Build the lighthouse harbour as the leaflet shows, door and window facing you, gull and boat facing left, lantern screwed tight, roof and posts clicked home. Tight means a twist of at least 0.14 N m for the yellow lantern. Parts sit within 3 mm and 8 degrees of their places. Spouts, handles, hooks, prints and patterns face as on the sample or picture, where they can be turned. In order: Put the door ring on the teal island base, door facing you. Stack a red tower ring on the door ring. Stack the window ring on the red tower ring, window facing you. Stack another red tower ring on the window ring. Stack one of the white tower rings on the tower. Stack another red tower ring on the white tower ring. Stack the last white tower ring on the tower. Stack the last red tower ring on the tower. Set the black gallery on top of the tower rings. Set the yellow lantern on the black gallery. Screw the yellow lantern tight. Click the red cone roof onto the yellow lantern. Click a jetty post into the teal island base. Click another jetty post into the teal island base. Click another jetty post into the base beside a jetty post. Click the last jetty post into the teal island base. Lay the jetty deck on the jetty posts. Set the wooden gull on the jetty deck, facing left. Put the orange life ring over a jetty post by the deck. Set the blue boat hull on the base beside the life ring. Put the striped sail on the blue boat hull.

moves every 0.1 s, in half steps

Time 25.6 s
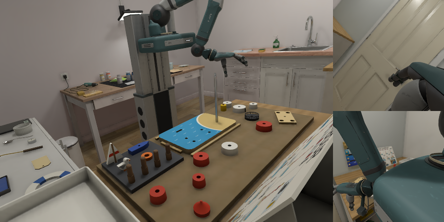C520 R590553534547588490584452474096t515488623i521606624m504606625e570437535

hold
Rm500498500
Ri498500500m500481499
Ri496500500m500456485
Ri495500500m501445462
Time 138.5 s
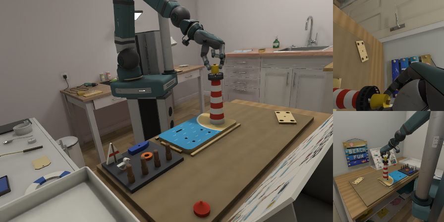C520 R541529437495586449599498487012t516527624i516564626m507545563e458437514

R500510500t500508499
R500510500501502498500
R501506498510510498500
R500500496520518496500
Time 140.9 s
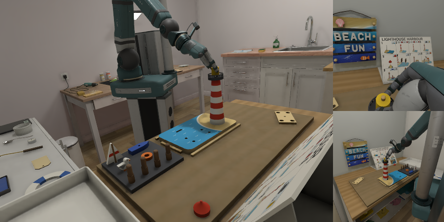C520 R540531437561579503507498400013t515527625i515564625m507545563e457437514

R497502501500508487500t500502500i500498500
R498502499500502496500t500499500i500501500
R500502500t500497500i500503500
R500500500t500495500i500505500
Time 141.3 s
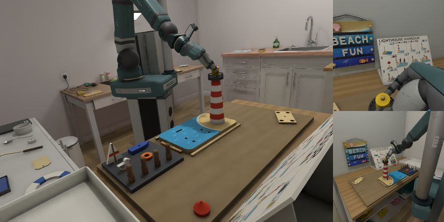C520 R540532436564577501505498400015t515525625i515566626m507545563e457437514

Rt500493500i500509500m500500502
Rt500496500i500506500m500498507
Rm500499509
hold
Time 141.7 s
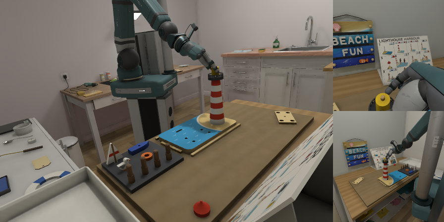C520 R540532436564577501505498400023t515520625i515573626m507543570e457437514

Rt500501500m500501504
Rt500497500i500504500
R499500502497494507500t500487500i500513500m500500502
R501500503493488515500
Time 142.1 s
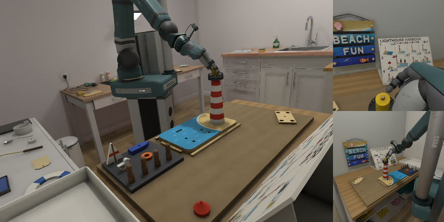C520 R540532437561579502508496400035t515513625i515582626m507544574e457437514

R501500503491482520500
R501502503489478524500
R500502504486476525500
R500502504485476522500
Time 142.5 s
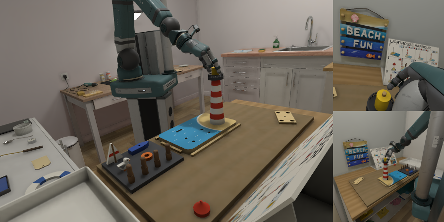C520 R539533437546589503525490404043t515507625i515586626m507544574e457437514

R500500504484476521500
R502500505484476519500
R501502507483476518500
R499502506483476518500
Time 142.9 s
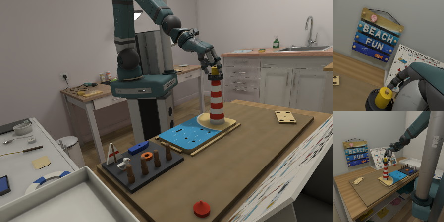C520 R539533438534594499541484410043t515507625i515586626m507544574e457437514

R499502506481476518500
R501502507479476517500
R501504507480476515500
R498502508481478513500
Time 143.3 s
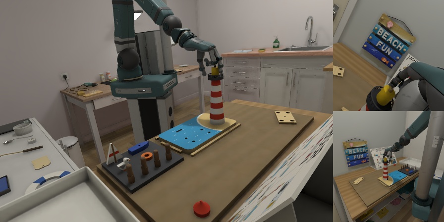C520 R538534439523597490559478423043t515507625i515586626m507544574e457437514

R499502506482480511500
R499502506485486509500
R500502504492492503500
hold
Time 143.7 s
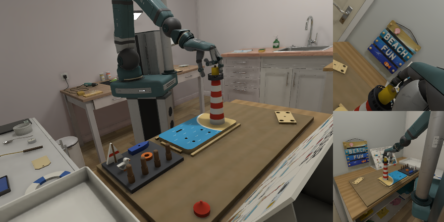C520 R538534440518597482569474432043t515507625i515586626m507544574e456437515

hold
hold
R493498506
R485498509
R482498505500502500500
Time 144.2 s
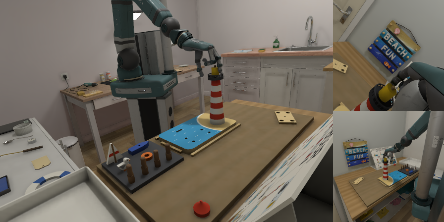C520 R537534441518597482569474432045t515507625i515589626m507544574e455436516

R481498498500504500500
R480498495500504500500
R480498500500504500500i500496500
R480500506i500495500
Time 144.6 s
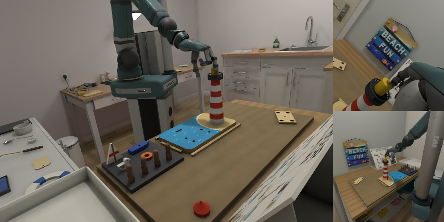C520 R533534440518597482567474430045t515507625i515589625m507544574e453436518

R482500510
R484500515i501495500
R488500516
R493500519500498500500
